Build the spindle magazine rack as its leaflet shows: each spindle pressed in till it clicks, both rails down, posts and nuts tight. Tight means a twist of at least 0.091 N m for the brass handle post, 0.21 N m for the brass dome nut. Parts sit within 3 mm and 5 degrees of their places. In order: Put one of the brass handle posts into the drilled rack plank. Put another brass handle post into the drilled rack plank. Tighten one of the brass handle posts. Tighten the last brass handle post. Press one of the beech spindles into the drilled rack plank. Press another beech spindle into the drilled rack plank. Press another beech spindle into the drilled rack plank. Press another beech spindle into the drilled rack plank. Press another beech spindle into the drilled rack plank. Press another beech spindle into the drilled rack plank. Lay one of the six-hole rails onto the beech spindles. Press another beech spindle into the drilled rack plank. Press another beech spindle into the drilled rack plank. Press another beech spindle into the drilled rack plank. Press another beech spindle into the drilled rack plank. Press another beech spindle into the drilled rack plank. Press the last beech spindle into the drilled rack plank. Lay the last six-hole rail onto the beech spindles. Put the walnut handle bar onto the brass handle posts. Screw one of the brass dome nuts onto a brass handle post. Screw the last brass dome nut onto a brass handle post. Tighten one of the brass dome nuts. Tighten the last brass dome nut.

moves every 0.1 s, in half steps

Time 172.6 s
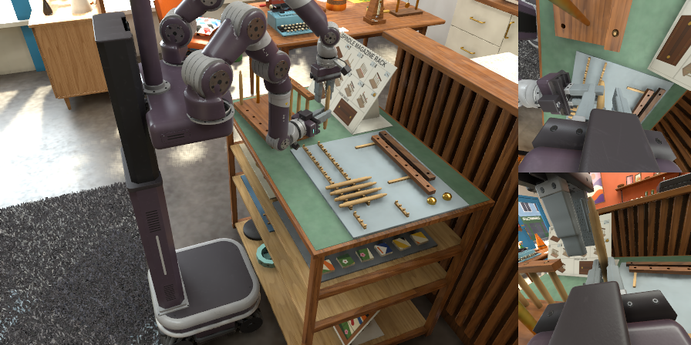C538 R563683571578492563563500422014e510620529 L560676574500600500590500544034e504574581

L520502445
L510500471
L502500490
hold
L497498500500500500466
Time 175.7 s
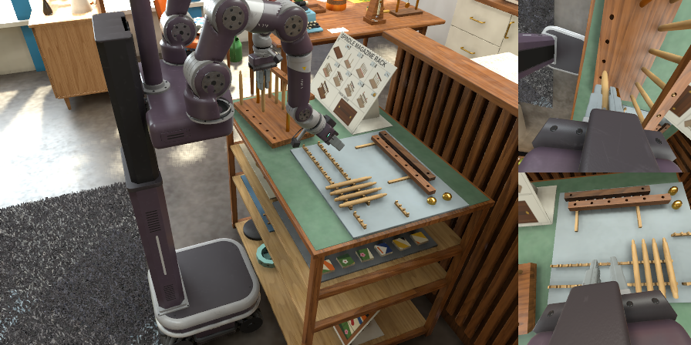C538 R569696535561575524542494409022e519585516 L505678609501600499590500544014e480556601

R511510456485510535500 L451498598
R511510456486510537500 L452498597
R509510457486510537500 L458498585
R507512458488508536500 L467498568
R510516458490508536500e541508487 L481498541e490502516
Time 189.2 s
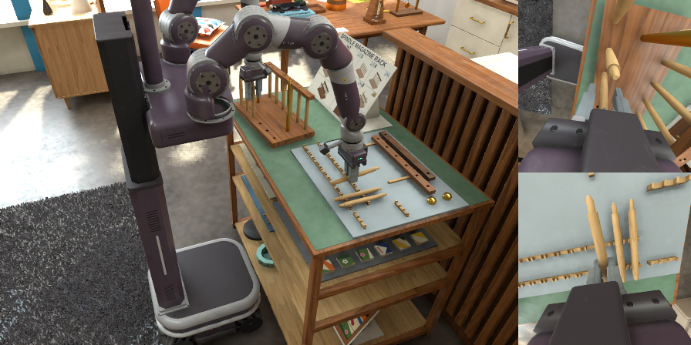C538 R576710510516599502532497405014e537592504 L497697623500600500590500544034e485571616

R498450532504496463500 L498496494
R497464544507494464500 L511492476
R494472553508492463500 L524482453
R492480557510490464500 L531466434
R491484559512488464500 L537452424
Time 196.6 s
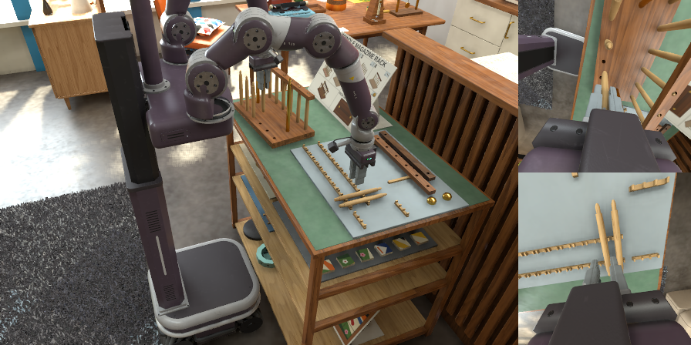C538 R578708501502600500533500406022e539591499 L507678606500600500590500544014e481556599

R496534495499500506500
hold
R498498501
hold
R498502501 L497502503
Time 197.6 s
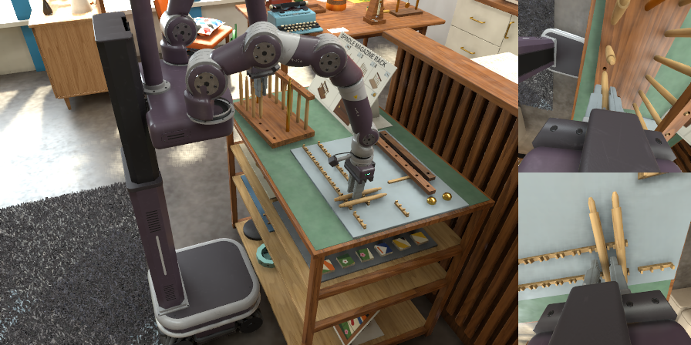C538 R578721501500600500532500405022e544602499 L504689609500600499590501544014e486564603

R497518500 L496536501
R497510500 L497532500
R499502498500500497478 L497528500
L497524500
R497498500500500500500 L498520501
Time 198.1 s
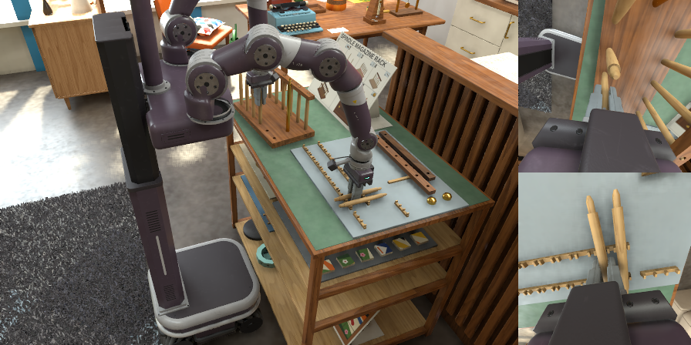C538 R578724501501600500532500405014e544605499 L504697609500600499590501544014e490571605

L497516500
L498518501
L498520501
hold
L498518501
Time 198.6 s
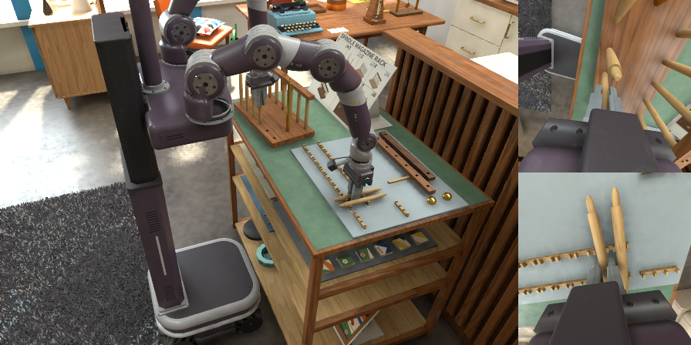C538 R578724500501600500532500405014e544605499 L504698609500600500590500544014e491572606

R500498503
hold
hold
R500498503
R499498506
hold
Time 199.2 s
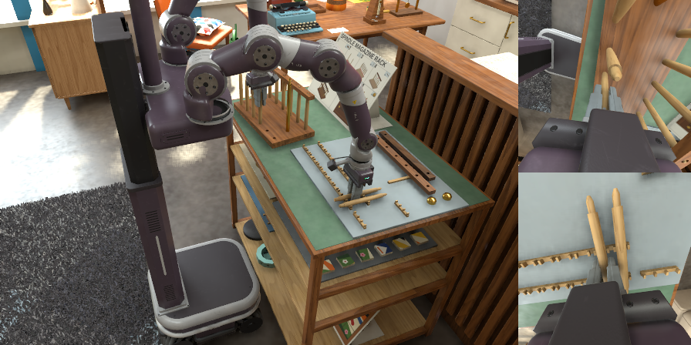C538 R578724501500600500532500405014e544605500 L504698609500600500590500544014e491572605

hold
R500468503 L498506501500500500520
R501440504501500494500 L498498501
R502426509501502482500 L498496501
R498430514502502470500 L494494499499500498500
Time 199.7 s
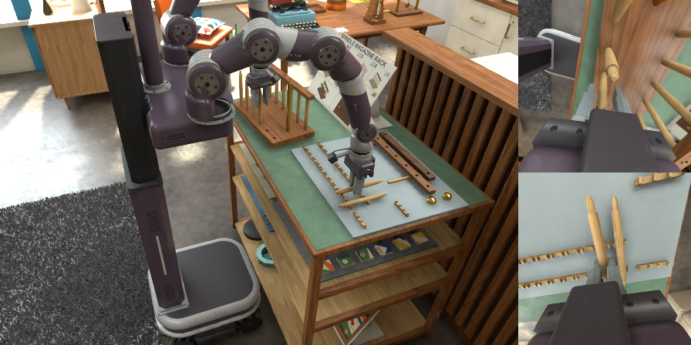C538 R579715502506600500532498405014e542595500 L504698609500600500590500544034e491571605

R498436527504500463500
R495450542506496462500 L499494496
R493466552504494463500 L513488474
R492476560507490464500 L527480450
R492484563510488464500 L536464427
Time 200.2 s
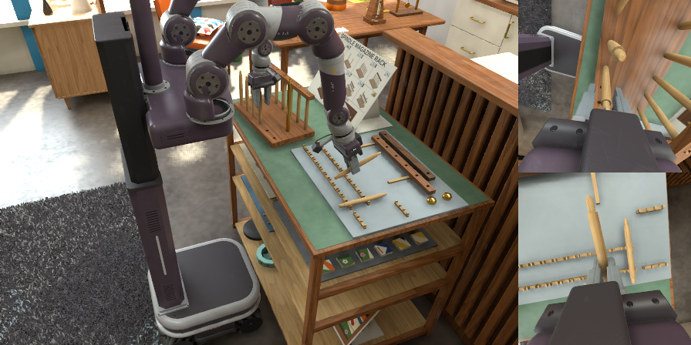C538 R578703512538592505533491406014e534583506 L506695604500600499590500544034e491569601

R490486567511488463500 L542446415
R487486567512488464500 L542434412500500500500
R487484567514488463500 L546432420
R487486567515488465500 L563440442
R485486568517488466500 L586450467
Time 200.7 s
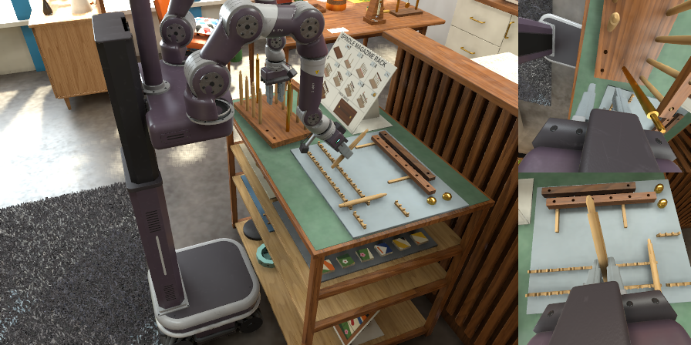C538 R575699529564574519540489409014e529587516 L519680584500600500590500544034e489559585

R487486567518486468500 L598472501
R487486567519486467500 L604490527
R485484568521486468500 L607500532
R483484568521486468500 L606504520
R483482568523486468500 L589508496502500499500
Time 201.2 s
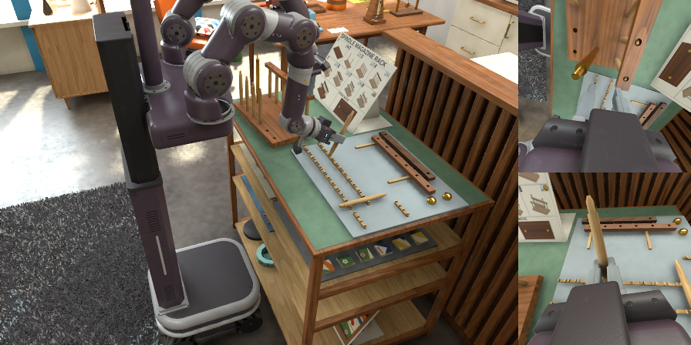C538 R571694547579549537547491412014e525597525 L546678587499600499590501544034e499568587

R481482566525486470500 L566512473
R481482566525486470500 L536508474
R481482566526484472500 L511502488
R480484565524484473500
R479484563526486474500
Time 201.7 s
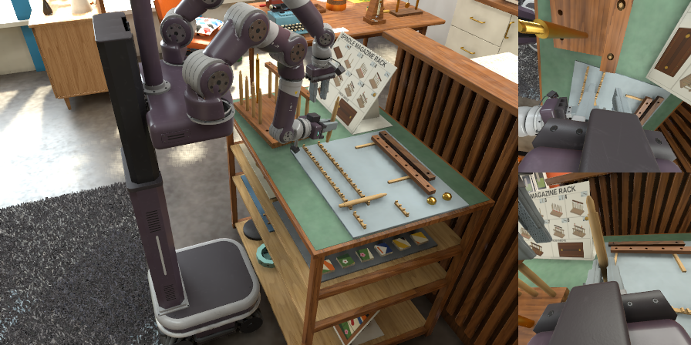C538 R567690564582518555556497417014e521611533 L555679583500600500590501544034e504574585

R481484556524488478500
R487488544519488482500
R492492525
R495496507505496496500
R497498500
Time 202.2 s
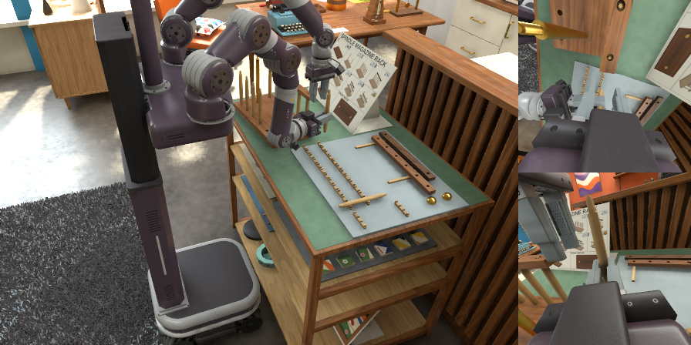C538 R564687573579500562562500421014e518619537 L555679584500600500590500544034e504574585

hold
R498500501
hold
L508500481
L526502446
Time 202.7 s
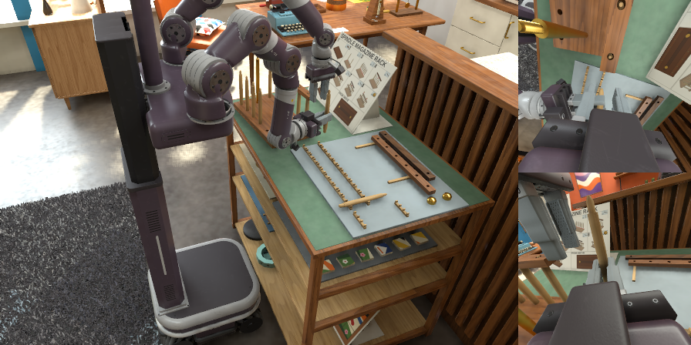C538 R564688573578500562562500422014e518619536 L556680582500600499590500544034e504575584

L533502430502500499500
L530502435
L517500458
hold
L500498497
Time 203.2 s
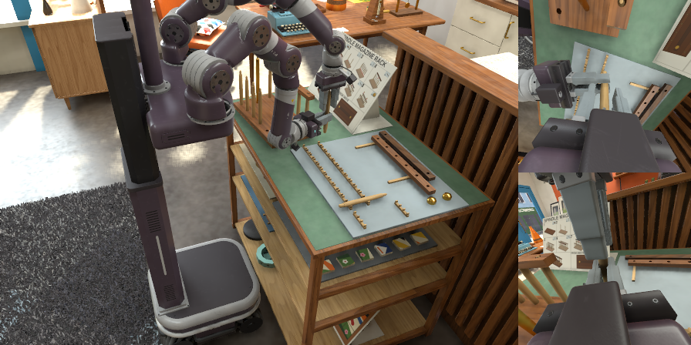C538 R564688573578500562562500422014e518619537 L562680569500600500590500544034e507580577

hold
L497498500500500500466
L497498500
hold
hold
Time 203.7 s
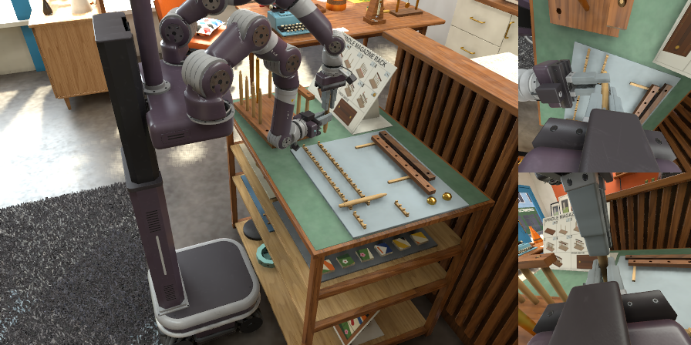C538 R564688573578500562562500422014e518619536 L562680569500600500590500544014e507580577

R497498500500500500520
hold
hold
hold
R487498490
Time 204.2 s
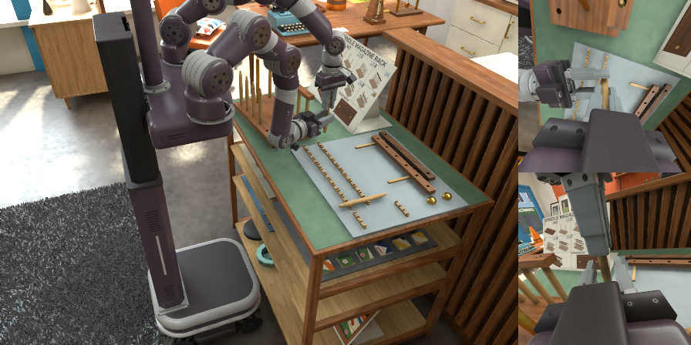C538 R564688573578500562562500422034e518619536 L562680569500600500590500544014e507580577

R462498472
R459500459497504503500 L490498513
R482504458489506509500 L476498537
R509508457483510514500 L455494556
R520512448477512519500 L432490562
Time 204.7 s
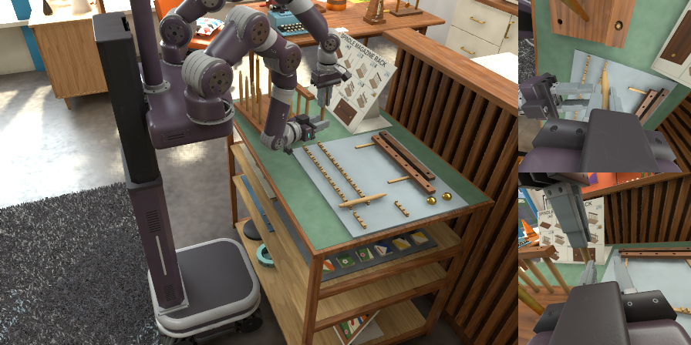C538 R560689563581509559559498419034e518615534 L558680576500600500590500544014e505576581

R521512443475514523500 L412488550500500500500
R520510438474514526500 L396490527
R520510438476516527500 L390492506
R520512438476516527500 L388496495
R520512438477514529500 L392500502
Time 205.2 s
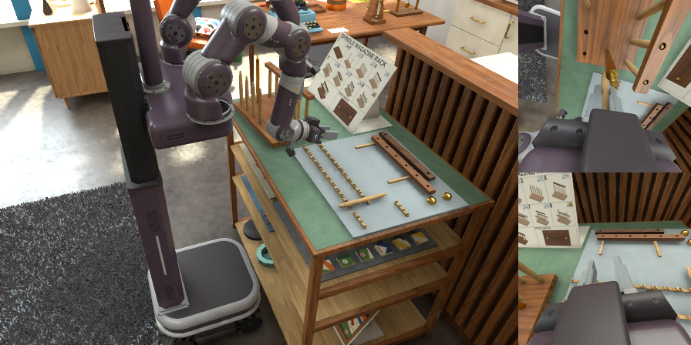C538 R565692548582538543550492414034e523602526 L533678583501600500590499544014e493562584

R521512437477514532500 L393500519
R518510437477514532488 L410500539
R518510437479514532500 L437498553
R517510438482512532500 L464498547
R520508438481512533500 L484500525
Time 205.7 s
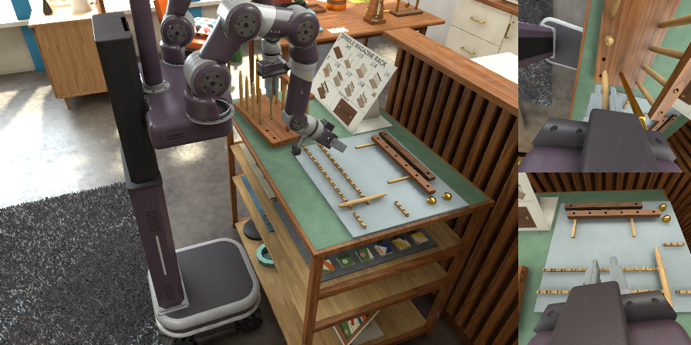C538 R571696532571566525543488410022e527588516 L513678592501600500590499544014e485557590

R517508435482512535500
R517508435485512535500 L499498498
R516508436488512536500
R514506438488510536500
R514506438489510537500
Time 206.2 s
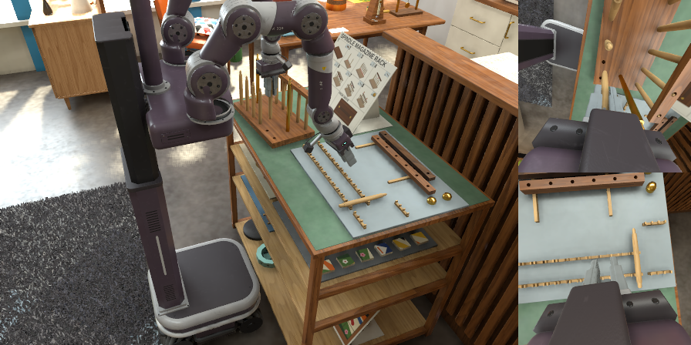C538 R575699515548587509538489408022e531581507 L513678593500600500590500544014e485557590

R515506439489510537500
R515508442492508537500
R514508440494508538500
R512516439496508539500
R508528443497506538500
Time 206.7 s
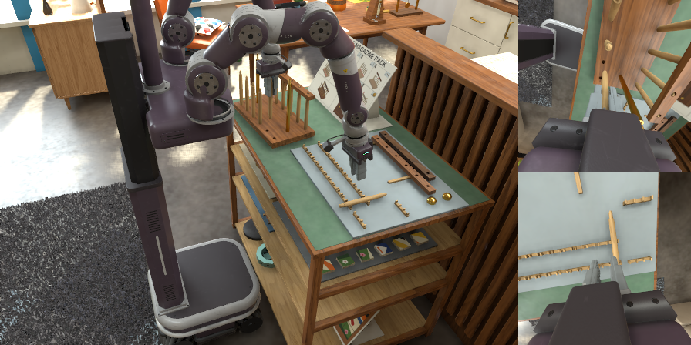C538 R579702500516599501534495406022e537583498 L513678593500600500590500544014e485557590

R506542459498504530500
R504554476499502518500
R500546490499500508500
R497522497
hold
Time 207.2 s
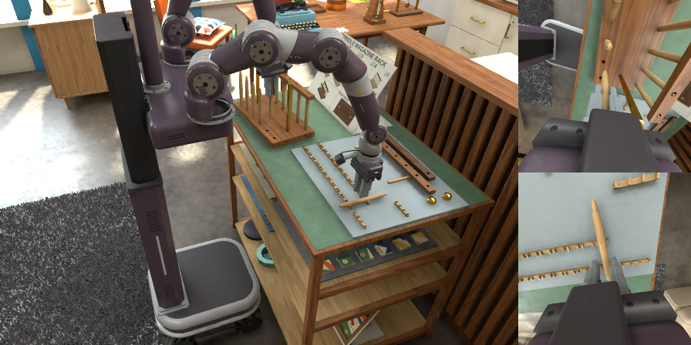C538 R581713493499600500533500406022e543596494 L513678593500600500590500544014e485557590

hold
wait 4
R497498500
hold
hold
hold
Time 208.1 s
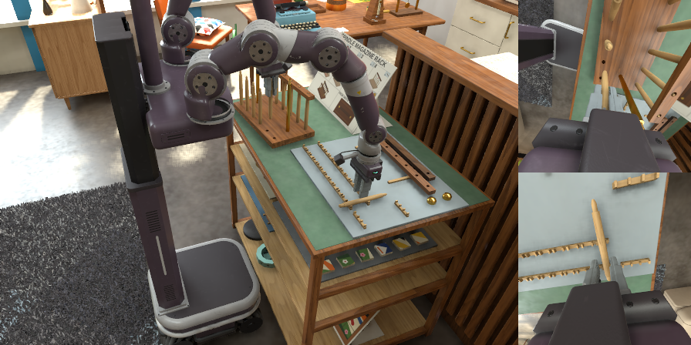C538 R580713493500600500533500406022e543596494 L513678593500600500590500544014e485557590

R498520501 L489518509
R496542501500502500500 L480538516497500500500
R496544501 L481550515
R498532501 L489552509
R498524501 L495546504
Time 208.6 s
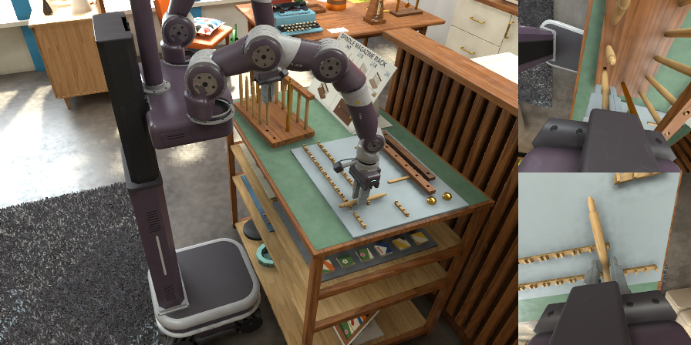C538 R580721493500600500532500405022e544604494 L511688595500600499590501544014e490563594

R497518500 L496538501
R497510500 L497530500
R498502501499500498478 L497528500
R498498501 L498524501
L497520500
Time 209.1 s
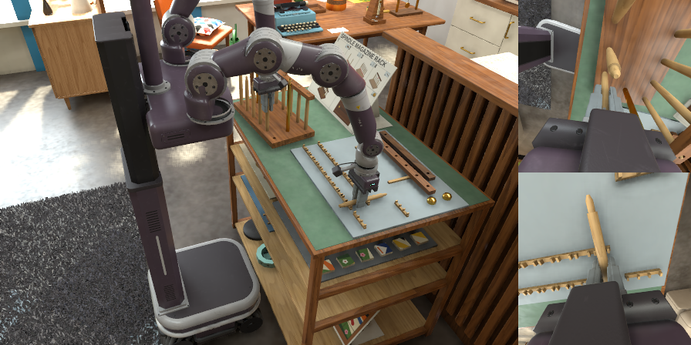C538 R580724493500600500532500405014e544606494 L510697595500600499590500544014e495571594

L497516500
L498518501
hold
R500498503
hold
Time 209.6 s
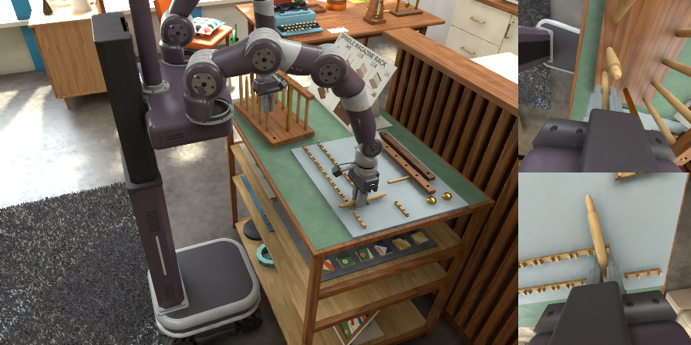C538 R580724493500600500532500405014e544606494 L510697595500600499590500544014e495571594

hold
R500468503 L497508503500500500520
R500440503500500497500 L498500501
R502424509499502483500 L498496501
R500426516501504469500
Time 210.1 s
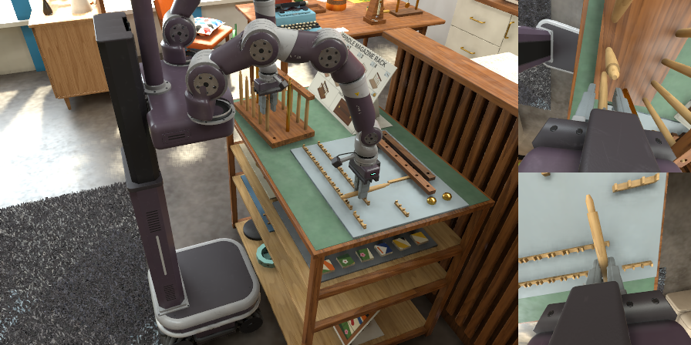C538 R581713494508600499531497405014e542596495 L511697595500600499590500544034e495571594

R495432532501500463500 L494494499
R492446550503496462500 L497494497
R490466562503492462500 L509490480
R489480570506490462500e469488541 L522480460e505496483
R488486574508490463500 L527458445e492470458
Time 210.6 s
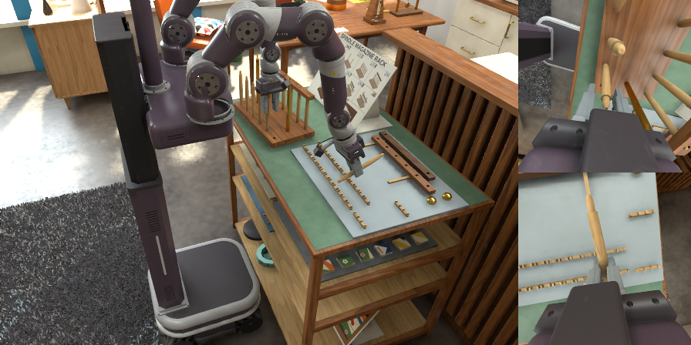C538 R579702508542591504533489406014e534583503 L513694590500600499590500544034e495569591

R486486572511488463500 L529436443e477456455
R485484571512488464500 L535424454
R485486574512488464500 L545424469
R486486575515486465500 L562446494
R484486577515486465500 L579468516
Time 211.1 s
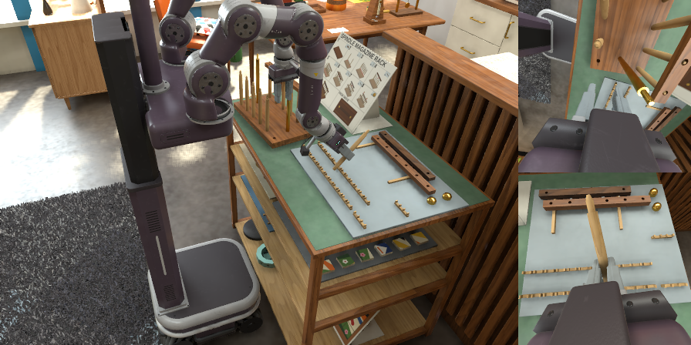C538 R575698527567572519539487409014e529587513 L526678582500600499590500544034e490559584

R485486574518486468500 L589486531
R485486574519486467500 L592496534
R483484575522484467500 L592502526
R482482573523484468500 L590506510502500499500
R482482573523484468500 L575508488
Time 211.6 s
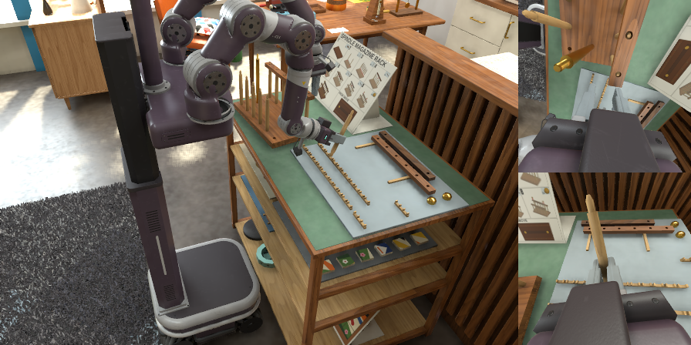C538 R572694546580546538547491412014e525597523 L550678587499600499590501544034e500569587

R481484572525484470500 L553512473
R478484572526484472500 L528508477
R478482572527484473500
R476482573527484473500
R478482572526484474500
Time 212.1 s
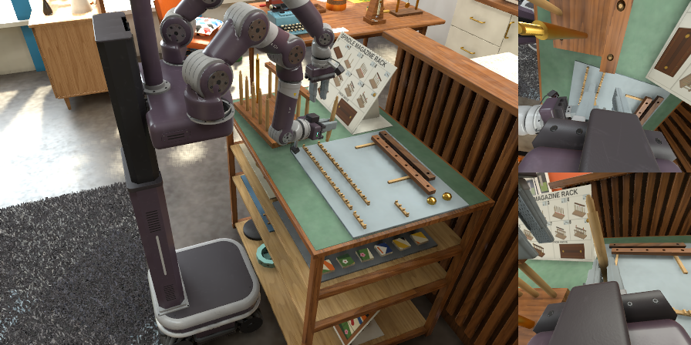C538 R566690564582515555556497418014e520611532 L555679584500600500590500544034e504574585

R480484562524486478500
R485488548520488484500
R488494527512492490500
hold
hold
